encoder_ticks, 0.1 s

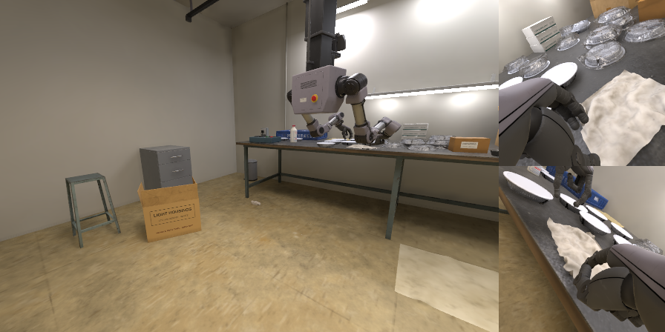R joints 25 -1 86 39 -81 -44, 592 -134 821, 6 22 -97, 63 75 21, 0, tips 33 78 95, 26 110 121, 5 40 64, -11 38 59, -27 36 54. L joints 31 -10 87 12 -80 -7, 635 123 886, 1 -25 -97, -96 27 -8, 41, tips 15 -19 124, 23 -75 125, 5 -75 125, -11 -40 66, -27 -37 60. Torso joints 417. Base. Camera -1119 -854 1037, 55 81 -21, 83 -56 -2
2335,2037,3029,2487,1126,1547,0,33,78,95,26,110,121,5,40,64,-11,38,59,-27,36,54,2401,1935,3040,2180,1137,1964,41,15,-19,124,23,-75,125,5,-75,125,-11,-40,66,-27,-37,60,417,0,0,2048

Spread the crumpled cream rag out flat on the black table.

2334,2039,3030,2491,1120,1545,0,33,78,95,26,109,122,5,40,64,-11,37,59,-27,36,54,2400,1935,3043,2180,1139,1961,41,15,-19,124,23,-75,125,5,-75,125,-12,-40,66,-27,-37,60,417,0,0,2048
